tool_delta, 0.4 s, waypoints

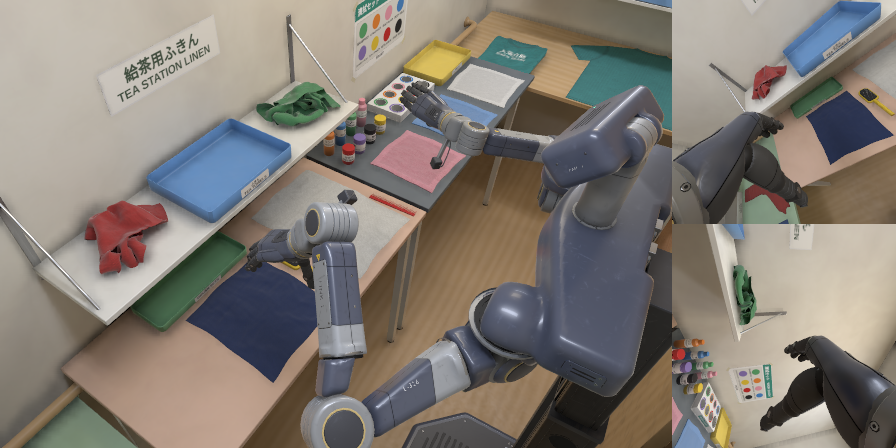R 239 819 1235, 4 47 88, -84 -46 29, 96, tips 15 -12 123, 21 106 124, 4 106 125, -13 107 122, -28 104 102. L -95 792 637, 0 100 0, 85 0 -52, 96, tips 15 12 123, 21 -106 124, 4 -106 125, -13 -107 122, -28 -104 102. Base. Camera 1279, 0 72 69, 100 0 0

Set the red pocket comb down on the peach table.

R530415551554534556500t500500500r500500500 L500500500500500500500
